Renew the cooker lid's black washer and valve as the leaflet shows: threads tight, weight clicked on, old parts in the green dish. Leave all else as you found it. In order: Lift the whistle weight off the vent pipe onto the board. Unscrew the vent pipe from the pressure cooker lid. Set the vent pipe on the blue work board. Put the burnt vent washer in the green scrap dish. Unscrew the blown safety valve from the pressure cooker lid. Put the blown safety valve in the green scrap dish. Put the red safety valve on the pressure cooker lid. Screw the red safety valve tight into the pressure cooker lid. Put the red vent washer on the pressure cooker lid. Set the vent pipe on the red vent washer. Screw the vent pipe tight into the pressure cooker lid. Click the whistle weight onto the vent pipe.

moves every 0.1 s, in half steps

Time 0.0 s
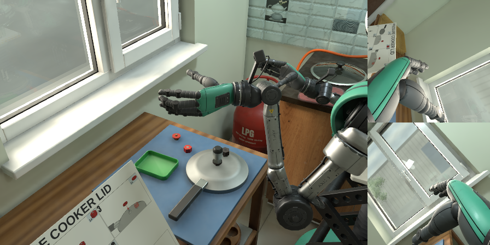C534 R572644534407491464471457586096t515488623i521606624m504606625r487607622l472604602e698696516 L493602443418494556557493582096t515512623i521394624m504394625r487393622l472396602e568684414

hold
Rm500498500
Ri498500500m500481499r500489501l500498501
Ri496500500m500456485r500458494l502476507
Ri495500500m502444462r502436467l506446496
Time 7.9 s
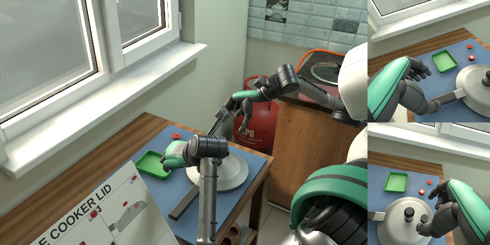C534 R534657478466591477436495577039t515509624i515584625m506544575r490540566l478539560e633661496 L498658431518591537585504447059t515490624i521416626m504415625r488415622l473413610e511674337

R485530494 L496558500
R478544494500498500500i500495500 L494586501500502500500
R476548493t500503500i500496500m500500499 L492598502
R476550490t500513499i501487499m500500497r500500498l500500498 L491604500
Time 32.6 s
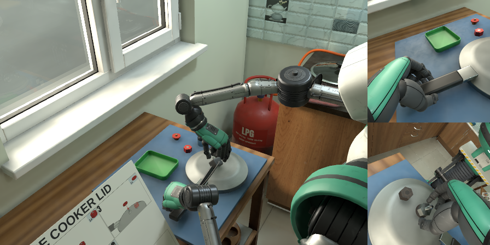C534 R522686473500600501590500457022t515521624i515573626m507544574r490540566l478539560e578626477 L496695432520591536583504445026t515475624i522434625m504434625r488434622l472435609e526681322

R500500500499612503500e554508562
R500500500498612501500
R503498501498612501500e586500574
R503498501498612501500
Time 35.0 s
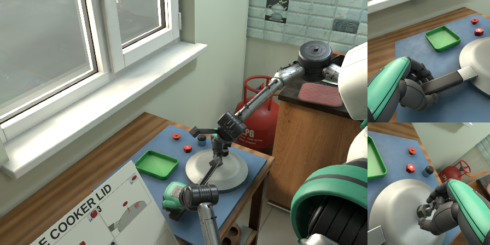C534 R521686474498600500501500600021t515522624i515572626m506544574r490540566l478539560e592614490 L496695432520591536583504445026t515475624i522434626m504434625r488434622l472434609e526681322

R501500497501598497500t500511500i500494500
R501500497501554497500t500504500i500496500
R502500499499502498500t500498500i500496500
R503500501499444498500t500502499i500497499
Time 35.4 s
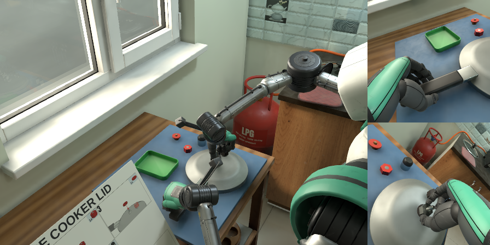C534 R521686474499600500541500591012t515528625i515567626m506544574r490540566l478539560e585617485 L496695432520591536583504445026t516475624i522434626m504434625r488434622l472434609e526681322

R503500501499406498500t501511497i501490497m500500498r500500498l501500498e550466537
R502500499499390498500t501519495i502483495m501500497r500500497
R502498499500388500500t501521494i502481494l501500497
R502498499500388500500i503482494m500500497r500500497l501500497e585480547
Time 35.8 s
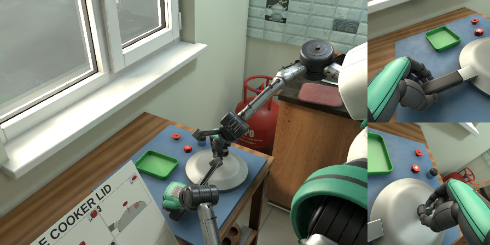C534 R521686474500600500480500598010t516529624i515565625m506544572r490540564l479539558e597612493 L496695432520591536583504445026t516475624i522434626m504434625r488434622l472434609e526681322

R503498501498388501500m500500497r500500497
R503500501498388501500i503481494m500500497l501500498e591492537
R502500499498390501500m500500497r500500497l500500498
R502500499499398498500e562496518
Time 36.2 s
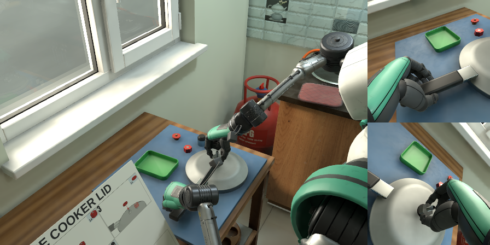C534 R522686474500600500416500554010t516530624i515565625m507544569r490540561l479539555e614610501 L496695432520591536583504445026t516475624i522434626m504434625r488434622l472434609e526681322

R503500501497408499500m500500497r500501497l500500498e544492510
R503500501498416501500
R503500501498424501500i503481494m500500497r500501498l500501498
R500500500498430501500
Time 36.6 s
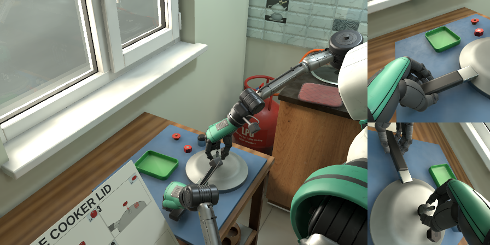C534 R522686474500600501401501485009t515530624i515566625m507544565r490541558l479539552e621609503 L496695432520591536583504445026t516475624i522434626m504434625r488434622l472434609e526681322

R497500499497428499500e501564511
R497498499497422499500m500501498r499501499l500501499e496592509
R497498499498416501500e482596501
R498498501498406501500
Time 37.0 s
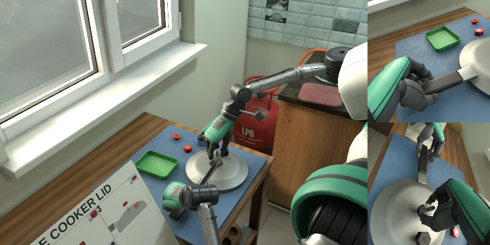C534 R522686474500600501423501436010t515529624i515565625m507545563r490542556l478541551e619625504 L496695432520591536583504445026t516475624i522434626m504434625r488434622l472434609e526681322

R499498498497396499500r500502499l500501500
R499498498497388499500
R499498498499386498500
R499498498499388498500e392496445
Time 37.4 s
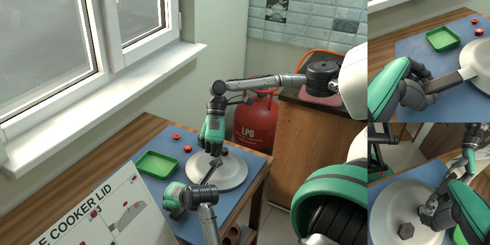C534 R522686474499600500490500401010t515529624i515565625m507545562r490543556l478542551e603632498 L496695432520591536583504445026t516475624i522434626m504434625r488434622l472434609e526681322

R499498498501388497500
R499498498502386499500e402484429
R499498498502386499500
R499498498501388497500 Lt501468488l501503500
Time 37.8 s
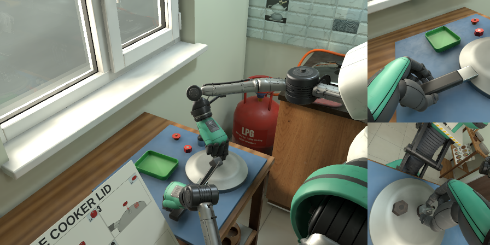C534 R522686474498600500565501424010t516529624i515565625m507545562r490543556l478542551e584629484 L496695432520591536583504445026t516475624i522434626m504434625r488434622l472434609e526681322

R499498498503388496500e445476441
R499498498504388498500e464460458
R501498497502392499500t500516495i503485495
R499498498502428499500t500506499i501494499
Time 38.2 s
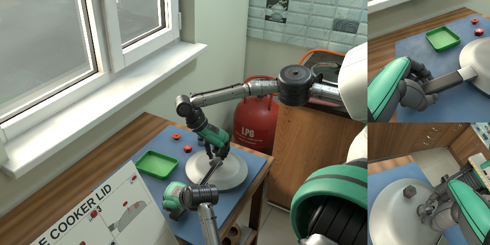C534 R522686474499600499600501492010t516529624i515565625m507545562r490543556l478542551e577624476 L496695432520591536583504445026t516475624i522434626m504434625r488434622l473435610e526681322

R499498498502468499500t500499500i500501500
hold
R500498500502500499500t500498500i500501500
Rt500498500i500501500
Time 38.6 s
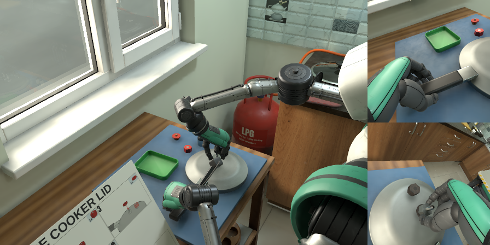C534 R522686474499600500600501506014t517527625i515568625m507545562r490543556l478542551e577623476 L496695432520591536583504445026t516475624i522434626m504434625r488434622l473435610e526681322

R502500499t499494500i500504500m500500501r500499501l500500501
Rt499493500i500507500m500499506r500498504l501498503
R500500500t499495500i500505500r500499503l501498505
Ri500502500m500500506r500498506l500499503
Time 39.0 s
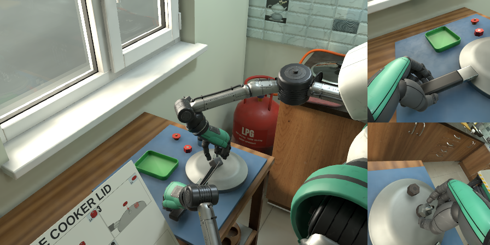C534 R522686474500600500600501506022t516521625i515574625m507544567r490542559l478540554e576623475 L496695432520591536583504445026t516475624i522434626m504434625r488434622l473435610e526681322

Ri500499500m500500506r500499504l500500502
Rm500500505r500500504l500500502
Rm500500504r500500503
hold
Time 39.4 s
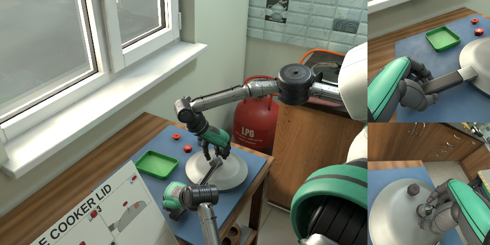C534 R522686474500600500600500506023t516521625i515573625m507544574r490541564l478540557e576623475 L496695432520591536583504445026t516475624i522434626m504434625r488434622l473435610e526681322

Rr500500502l500500502
Rr500500502
hold
R503498501l501500501
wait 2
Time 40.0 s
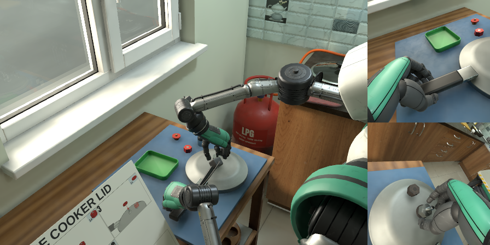C534 R522686474500600500600500506023t516521625i515573625m507544574r490541566l479540559e577623476 L496695432520591536583504445026t516475624i522434626m504434625r488434622l473435610e526681322

Rl500499501
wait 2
R500500500500546500500e499504498
R500500500500592500500
R501500502500612500500
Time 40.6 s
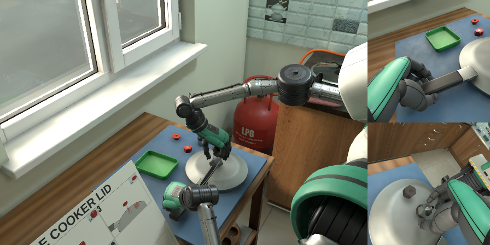C534 R522686474499600500597501475023t516521625i515573625m507544574r490541566l478539560e577624476 L496695432520591536583504445026t516475624i522434626m504434625r488434622l473435610e526681322

R501498502500614500500e536514544
R501498502500616500500
R501498502500616500500e572502570
R503498501498616501500
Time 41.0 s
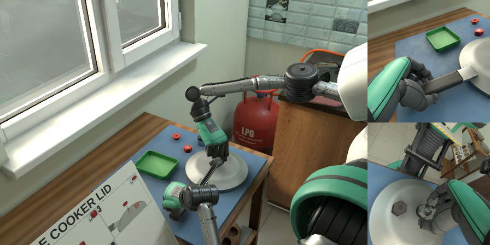C534 R522686474500600501548501412023t516521625i515573626m507544574r490541566l478539560e587627487 L496695432520591536583504445026t516475624i522434626m504434625r488434622l473435610e526681322

R503498501499616503500e603492571
R502500499499618503500
R502498499499618503500e608480552
R502498499499616503500
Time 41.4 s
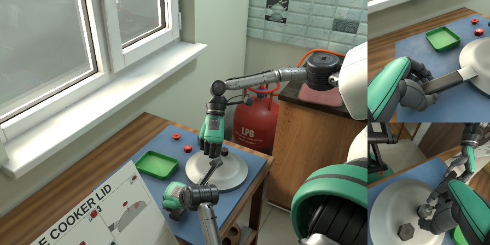C534 R522686474501600502467502406023t516521625i515573626m507544574r490541566l478539560e607624500 L496695432520591536583504445026t516475624i522434626m504434625r488434622l473435610e526681322

R502498499499612503500e585454526
R502498499499598503500e559438511
R502498499499584503500
R502498499499574503500e513426491
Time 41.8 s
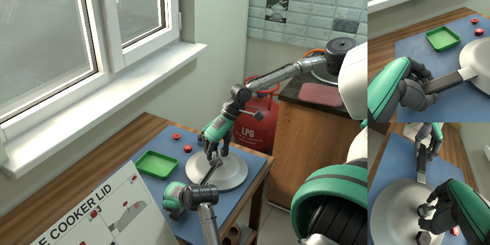C534 R522686474501600501413501450023t516521625i515573626m507544574r490541566l478539560e619613503 L496695432520591536583504445026t516475624i522434626m504434625r488434622l473435610e526681322

R504502498500568500500e501432486
R502500499500566500500e496458489
R500498500500564500500e496494497
R500498500500568500500
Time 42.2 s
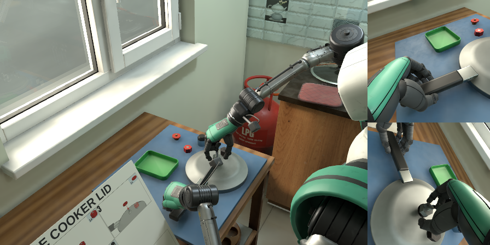C534 R522686474501600500400501495023t516521625i515573626m507544574r490541566l478539560e619605501 L496695432520591536583504445026t516475624i522434626m504434625r488434622l473435610e526681322

R500498500501580502500m499500500
R499500498503592501500
R498498501503602501500
R498498501503610501500e420502471
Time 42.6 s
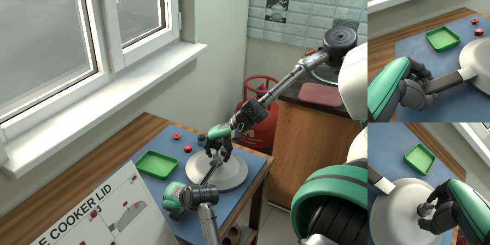C534 R522686474500600500417500555022t516521625i515573626m506544574r490541566l478539560e612606499 L496695432520591536583504445026t516475624i522434626m504434625r488434622l473435610e526681322

R498500501502616499500e406500458
R498500501502616499500
R500500500502616499500e410518449 Lt502468488i498517494r501504499l500503499
R502500499501616497500t500503500i500498500
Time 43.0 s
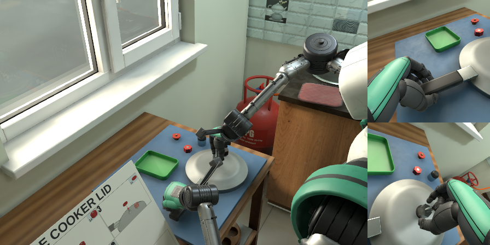C534 R522686474499600500484500599022t516521625i515573626m506544574r490541566l478539560e594608490 L496695432520591536583504445026t516475624i521434626m504434625r488434622l473435609e526681322

R501498497499616498500t500508500i500492500
R501500497499614498500t500504500i500496500e441536455
R501500497501578497500t500508498i501492498m500500499r500500499l501501499
R501500497t501514496i502487496m501500497r500500497l501500497
